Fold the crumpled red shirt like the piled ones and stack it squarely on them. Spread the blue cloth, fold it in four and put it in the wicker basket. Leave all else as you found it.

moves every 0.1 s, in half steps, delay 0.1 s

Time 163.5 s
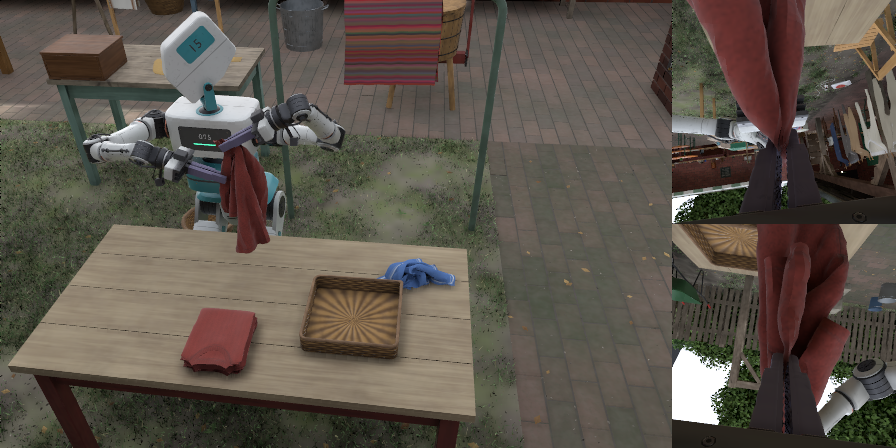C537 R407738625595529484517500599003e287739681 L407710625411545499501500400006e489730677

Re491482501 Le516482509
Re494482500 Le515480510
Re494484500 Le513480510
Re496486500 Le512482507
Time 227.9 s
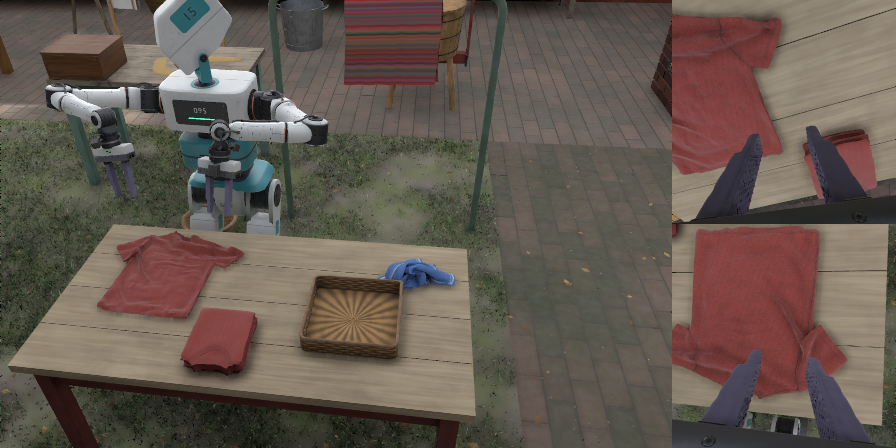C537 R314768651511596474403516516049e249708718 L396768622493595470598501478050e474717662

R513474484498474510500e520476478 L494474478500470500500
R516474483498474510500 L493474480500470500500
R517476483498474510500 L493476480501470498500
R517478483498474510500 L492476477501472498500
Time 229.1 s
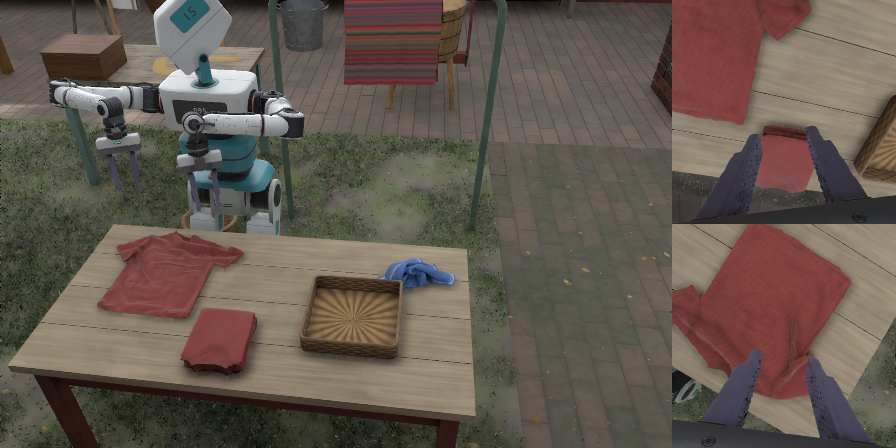C537 R322757643506597476403500475049e260700706 L393757612507596472597500525050e457709656

B500500496
B503500486
B506500471
R496502499 L496500499 B508500456
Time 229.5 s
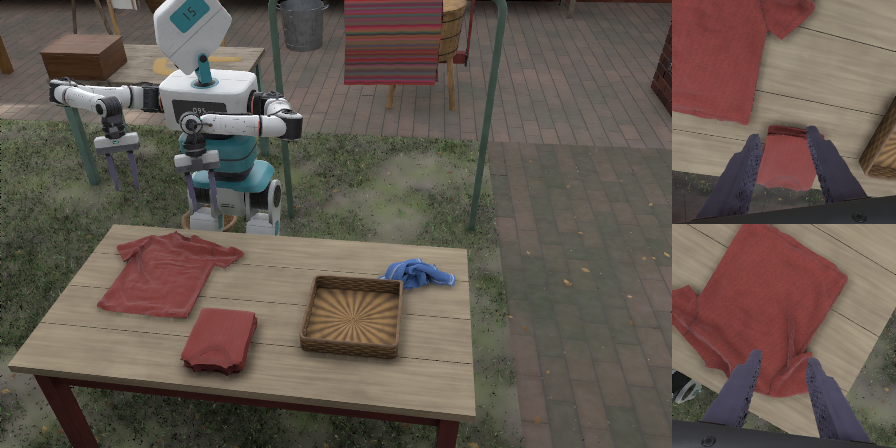C537 R315757645504597476402500481049e258700711 L384757610505596471598501519050e453709652

B510499445
B512499437
R499500502 L497500501 B513499432
B513499430
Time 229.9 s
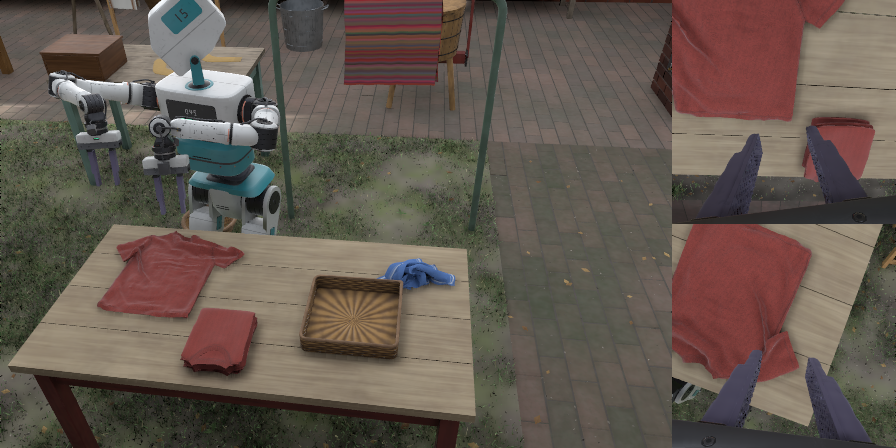C537 R296757653500597475400500498049e250700729 L358757607500596471600500501050e431709635

B513499433
B512500439
R500500500 B510500449
L503500499 B507500461
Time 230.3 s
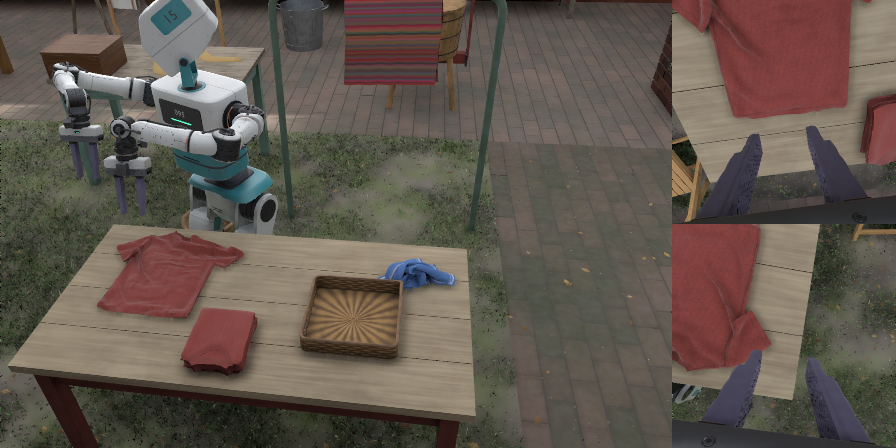C537 R276757667495597476402500518049e247700749 L327757609495596472598500481050e406709622

B504500475
R503500499 L503498499
R503500497500500500500 L505500498
hold
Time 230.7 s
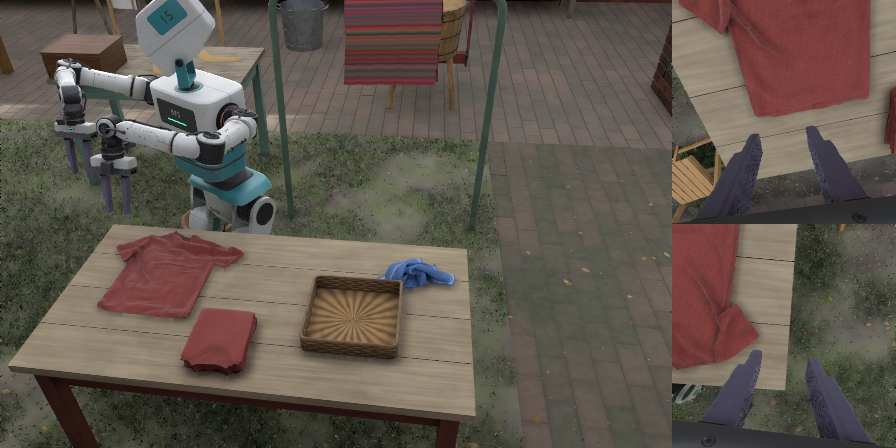C537 R274757669495597476402500521049e247700754 L323757609494596472598500478050e401709620

hold
L497500501
hold
hold
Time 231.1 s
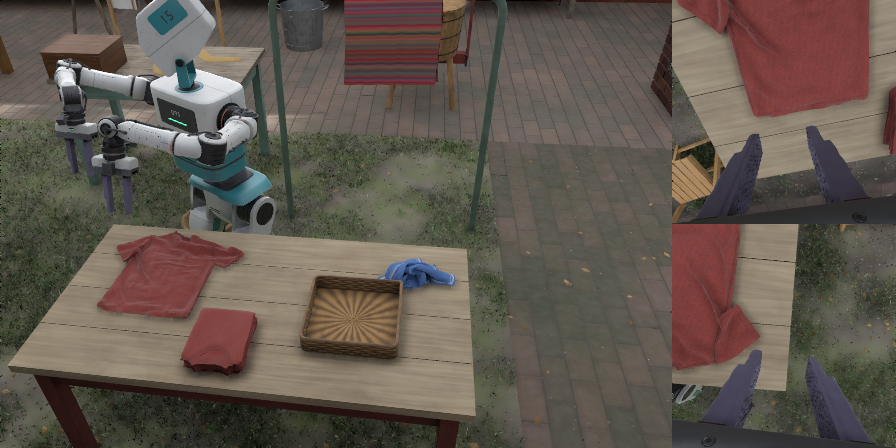C537 R274757669495597476402500521049e247700753 L324757609493596472598500478050e401709620

hold
R500504500 L500504500
R500516500e500516500 L500514500e500516500
R500530500e500532500 L500530500e500532500
R500544500e500542500 L500544500e500542500
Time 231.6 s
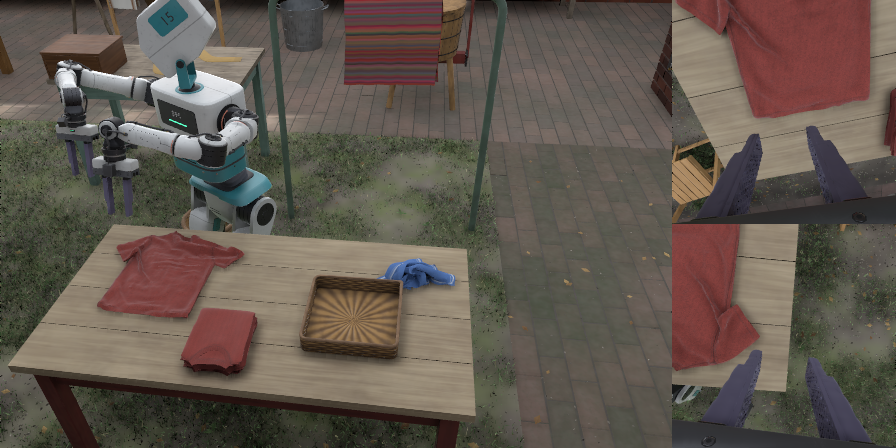C537 R274761669495597476402500521049e247703753 L324761609493596472598500478050e401712620

R500552500e498546499 L500552500e501546498
R500548500e498542499 L500548500e501544498
R500536500e500536500 L500536500e500536500
R500536500e500536500 L500534500e500536500
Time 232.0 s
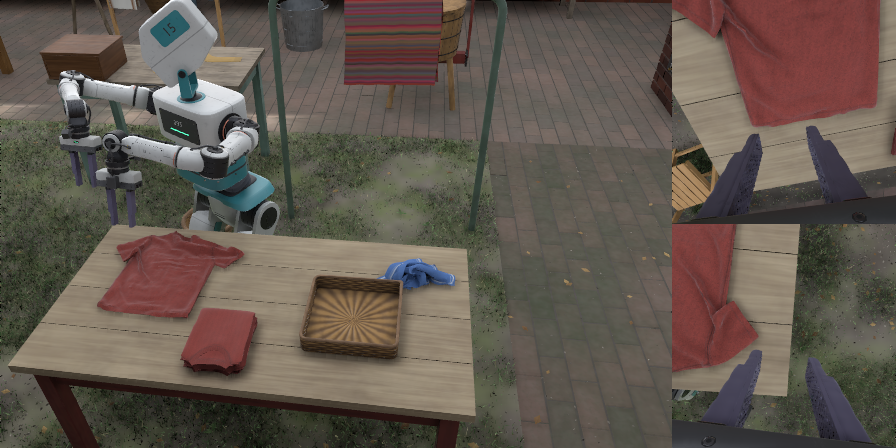C537 R274772669495597476402500521049e246713753 L324772610493596472598500478050e401722619

R500536500e500536500 L500536500e500536500
R500534500e500534500 L500534500e500534500
R500532500e500534500 L500532500e500532500
R500532500e500534500 L500532500e500534500
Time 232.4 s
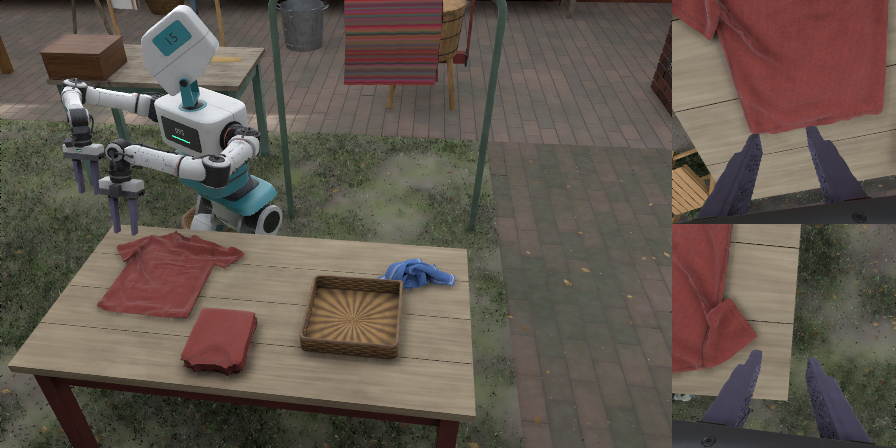C537 R274780669495597476402500521049e246720753 L324779609493596472598500478050e401729619

R500526500e502532501 L500526500e499530502
R500512500e504520501 L500512500e499518502
hold
R500498500
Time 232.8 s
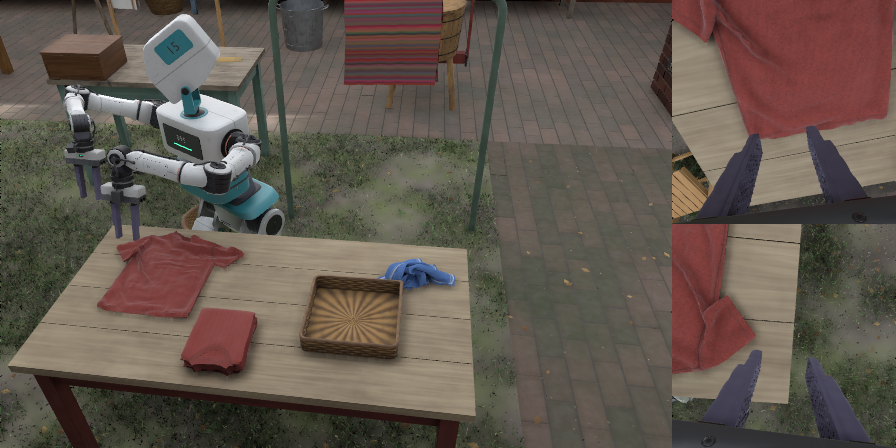C537 R274782669495597476402500521049e247725753 L324782609493596472598500478050e401734620

hold
hold
R514526491504498500500 L474524479
R530548480510498497500 L448548458498498499496
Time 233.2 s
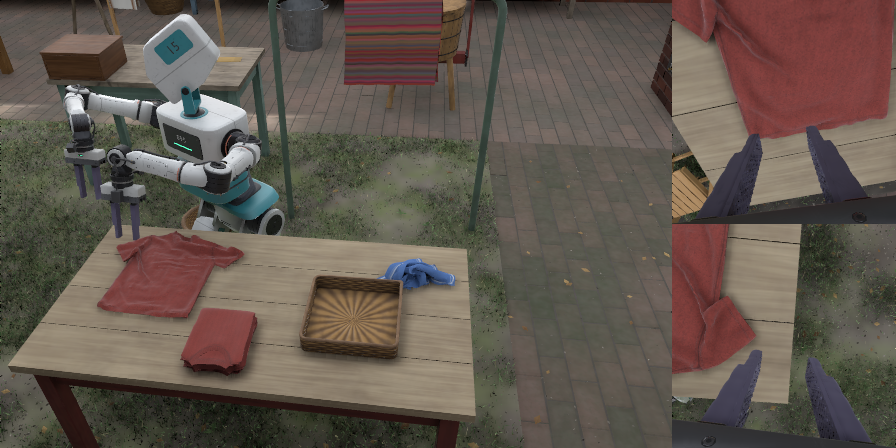C537 R275784668495597477402500520049e247725752 L321783608493596472598500478050e399735620

R536560474510498496500 L435560446496496499500
R538562476510496496497 L434560445496496499494
R536562480512496496500 L437560449496496500500
R533564477512496496500 L439564448496496500500
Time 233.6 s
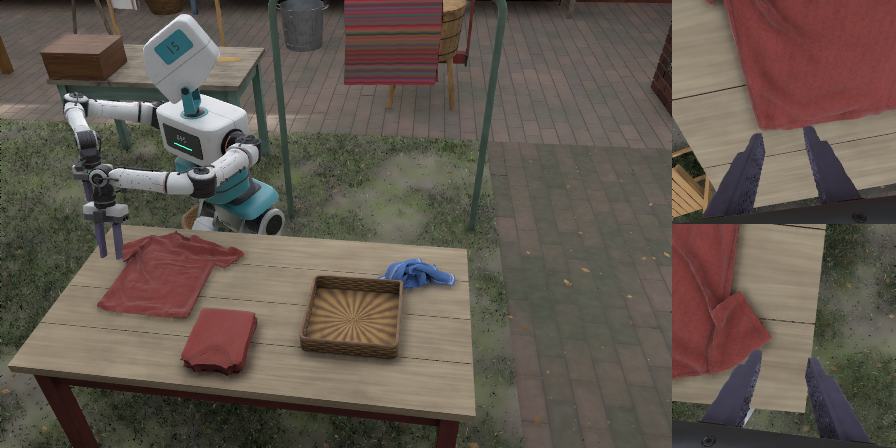C537 R283797663498599486402501518046e250729739 L307797597496595470598498481044e384741623

R530566480512496496500 L445564450496496500500e438524527
R526564484512496496497 L452562457494496500495e443526529
R518560488512496496500 L465560464
R512560492512496496500 L477562471496498500500
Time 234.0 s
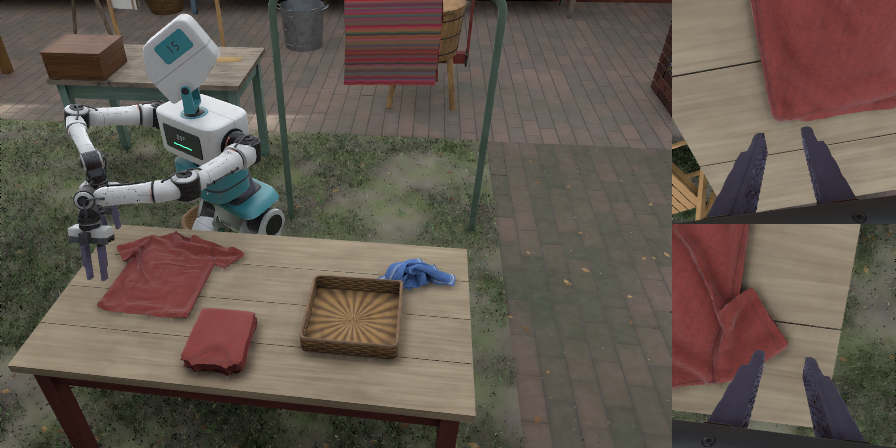C537 R288811659502600496401502515043e253735728 L297811587498595467599497484039e371748629

R506560496508498497500 L487560478
R501558498 L493558484497498501500
R500554500 L496554488
R500550500 L498550488
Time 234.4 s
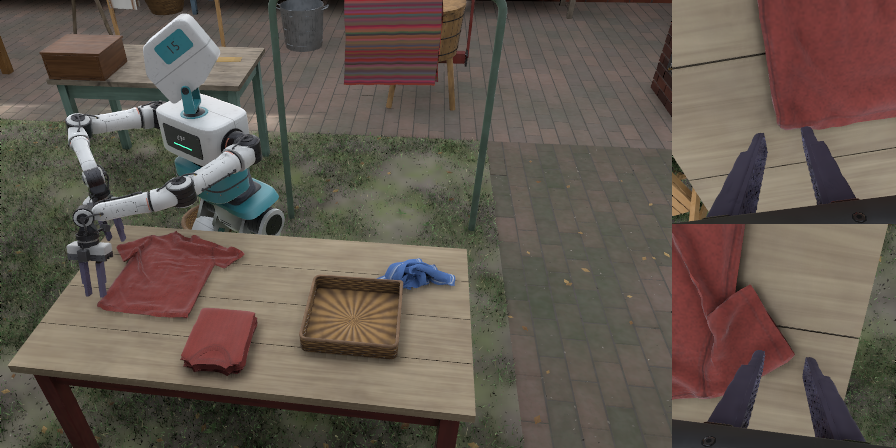C537 R289824658503600500401503515043e254742725 L295823583498594466599497486039e367755632

R500540500 L501540492
R500530500 L499530497
R500520500 L498522499
R500516500 L500516500
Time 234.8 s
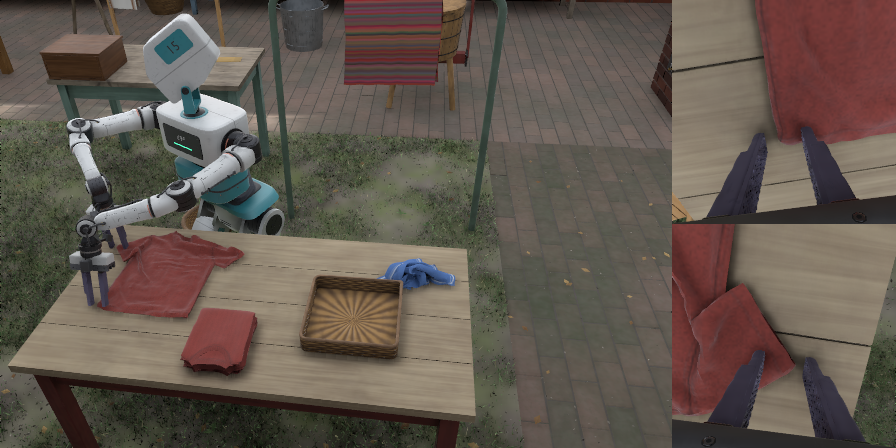C537 R289832658503600500401503515043e254746724 L295831582498594466599497486039e366759634

R500512500 L500512500
R500512500 L500514500
L500514500
hold
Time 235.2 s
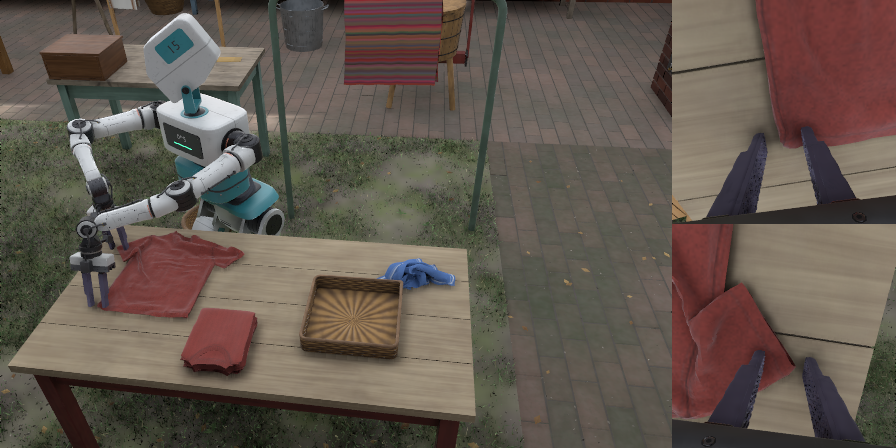C537 R289832658504600499401504515043e254747724 L295831582498594465599497486039e365759634

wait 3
R500510500502500501494 L500512500502500501495
R500508500502500501488 L500510500502500501490
R502508501e504494495 L503510499
R504508500499500502482 L505510498502500501485
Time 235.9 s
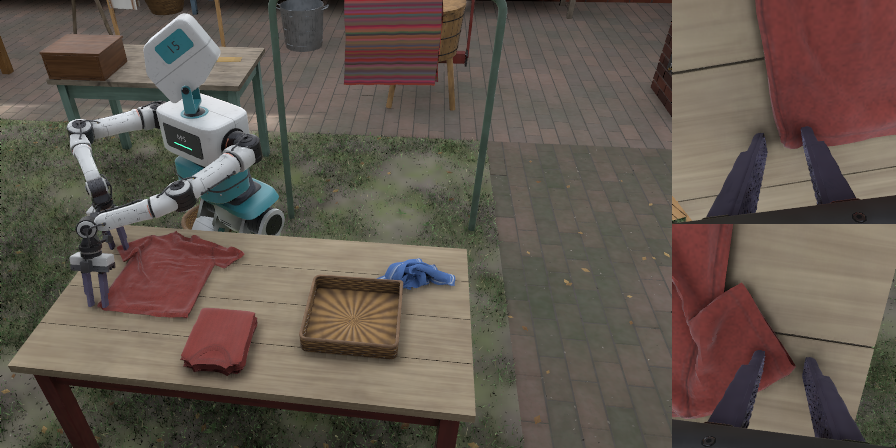C537 R290832658504600499401504515038e254746724 L296831582498594465599496486025e366759634

R507508499 L506510500
R504508501502500501490 L506512500502500501490
R504508500502500501490 L506512500
R504508500502500501493 L504512500502500501497e507496494
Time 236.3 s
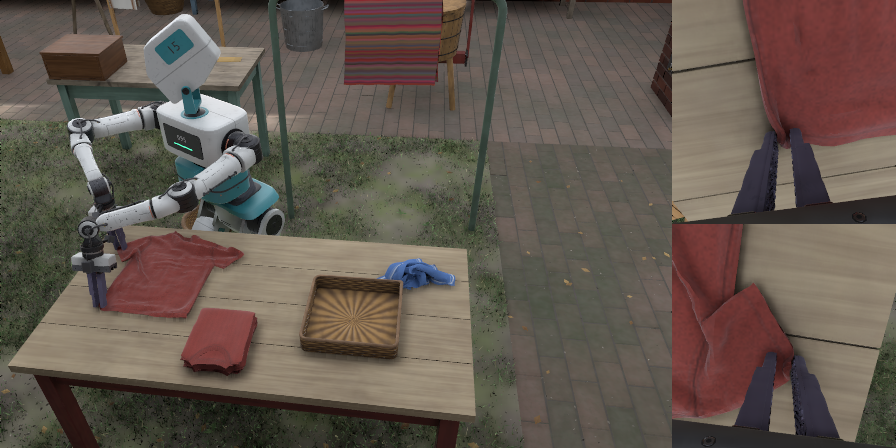C537 R291832658504600499401504514011e255746723 L297831582498594465599497486012e368759632

R504508500 L506512500
R504508501502500501495 L506512500502500501494
R506508500502500501495 L509512499502500501494
R506510500 L506512500
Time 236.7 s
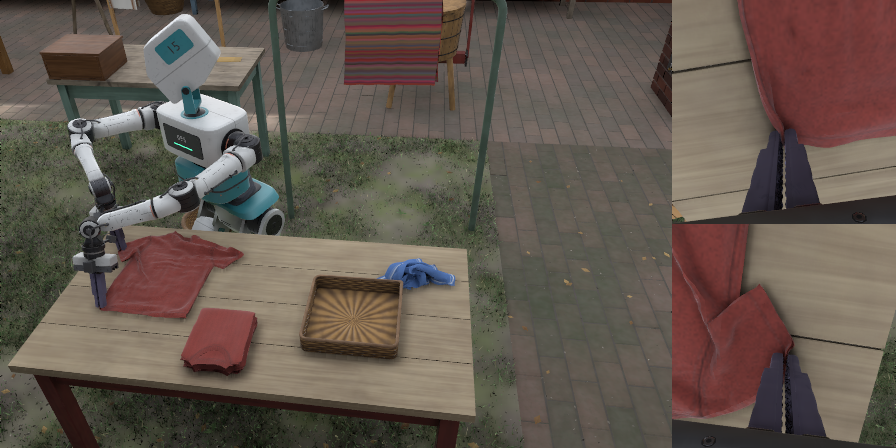C537 R292832658503600499401503514004e256745722 L298831582497594465599498485004e370758631

R509510499500500500500 L509512499
R511510500 L512512498
hold
L507512499
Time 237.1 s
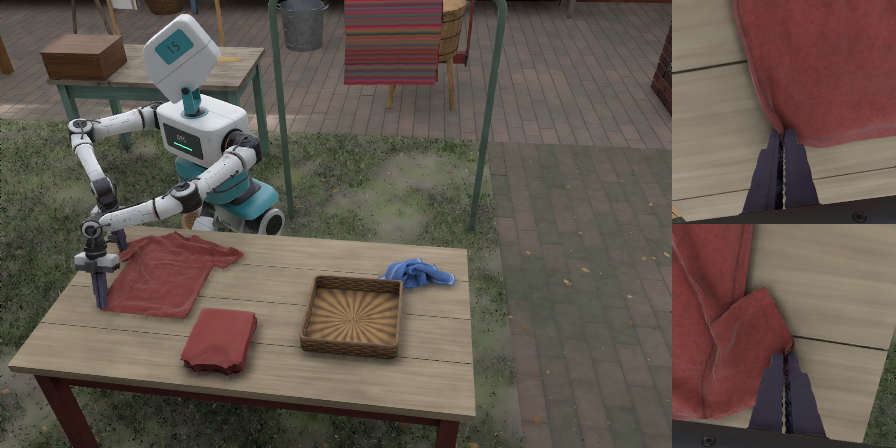C537 R293832658503600499401503514004e256745722 L299831582497594465599498485004e371758629

hold
hold
R499498508 L504508500
R496486516 L505504498
R490478520 L505500498
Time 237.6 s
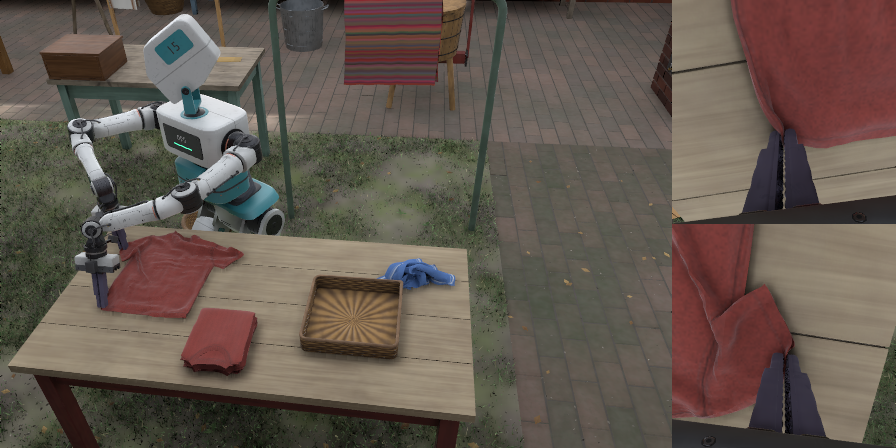C537 R293830660503600499401503514004e255745723 L299830582497594466599498485004e372758629

R490474520 L503496497
R499474513 L503492499502500501500
R509472504503500499500 L504490500500500504500
R519468497 L507490499501500507500
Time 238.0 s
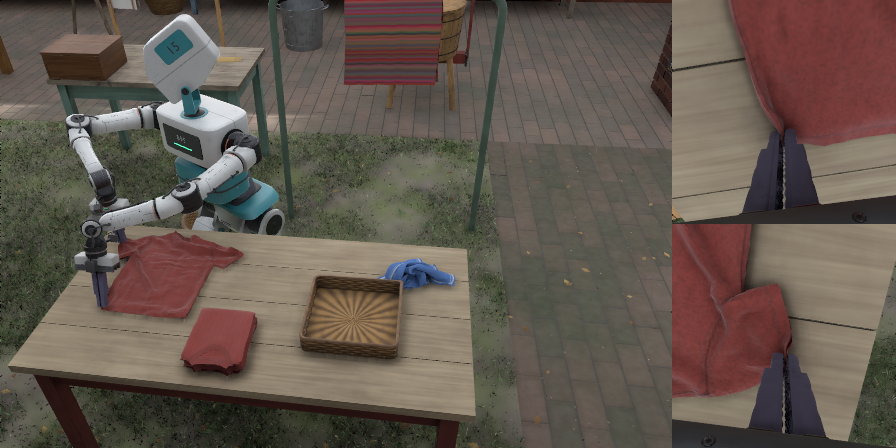C537 R293824662504600500401504514004e254741726 L300829581495594466599500485003e373757628

R526466495503500499500 L507488499503500508500
R529464497 L509486499503500510500
R535464494503500499500 L512486498501500509500
R542466493 L514488497503500510500
